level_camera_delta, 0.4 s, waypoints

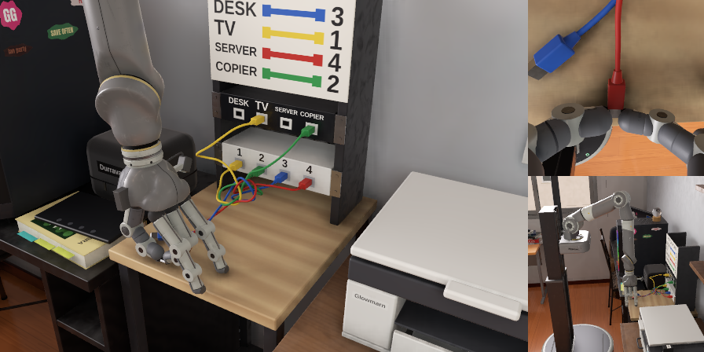R -163 486 685, 11 99 -7, 84 -13 -53, 5, tips 0 -16 157, 30 94 176, 0 12 159, -30 95 176. Camera 495, 0 44 90, 100 0 0

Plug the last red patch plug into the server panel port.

R505502506499502500495t500508496i500500500m500488493r500500500
